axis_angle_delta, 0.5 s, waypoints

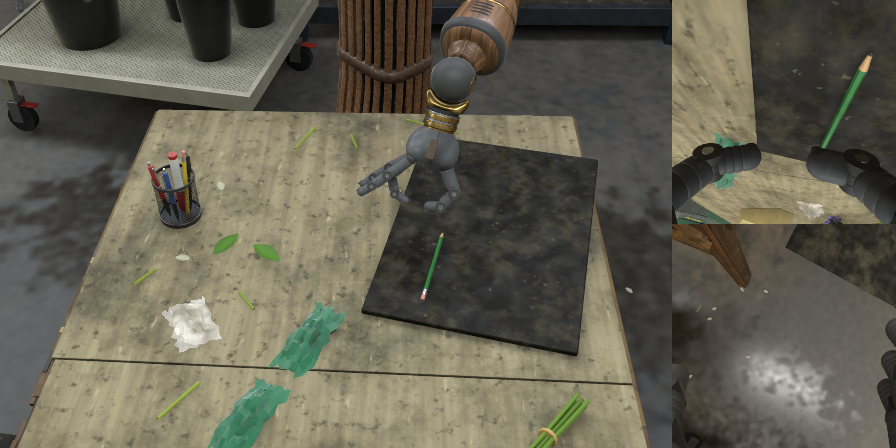R 692 -248 1080, 19 31 -93, 95 -31 9, 126, tips 0 -75 145, 23 74 147, 0 74 147, -23 74 147. L 501 752 975, 48 14 -86, -54 82 -17, 27, tips 0 23 129, 23 -102 129, 0 -22 131, -23 -98 133. Camera 1282 1516 1927, -46 -58 -67, -76 64 -4

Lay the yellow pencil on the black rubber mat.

right position: 0.0 -0.1 0.0; rotation: -0.10 0.09 -0.99 0.1
left position: 0.2 0.0 -0.1; rotation: -0.50 0.02 -0.87 0.1; gripper: 12.6; thumb: 0.0 5.1 1.6; index: 0.0 0.0 0.0; middle: 0.0 -5.3 1.5; ring: 0.0 -0.4 -0.4
